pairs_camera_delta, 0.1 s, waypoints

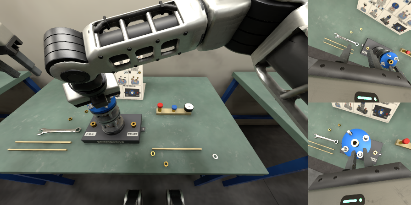R -172 -5 349, -24 30 92, 87 -35 34, 21. L -392 -92 312, -5 48 88, 98 -15 14, 49. Base. Head 0 46. Camera 1281, 0 -70 -72

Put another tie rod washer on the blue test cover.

R: position x=+0 y=+7 z=+7 rotation rx=+0.1 ry=+0.3 rz=+0.1 grip=-2 | L: position x=+1 y=-1 z=+1 rotation rx=+0.0 ry=+0.4 rz=+0.3 | base forward=+0 left=+0 turn_left=+0.0 | head pan=+0.8 tilt=+0.1
